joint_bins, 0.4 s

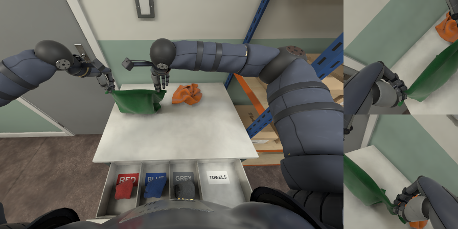R joints 98 19 -89 101 -118 82 -104, 548 20 1016, 0 1 -100, 99 15 0, 0, tips 16 38 125, 22 53 126, 6 51 126, -12 47 121, -28 49 109. L joints 88 59 -77 110 71 -70 37, 561 233 1016, 0 0 -100, -96 27 -1, 0, tips 12 -39 125, 20 -52 126, 5 -52 126, -13 -47 121, -27 -49 110. Torso joints 651. Base. Head -5 52. Camera 125 -6 1355, 61 -5 -79, -9 -100 0

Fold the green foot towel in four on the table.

124 130 124 148 120 133 146 0 128 128 128 128 128 128 128 128 128 128 128 128 128 128 128 122 141 123 150 120 134 139 0 128 128 128 128 128 128 128 128 128 128 128 128 128 128 128 128 128 128 128 128 128
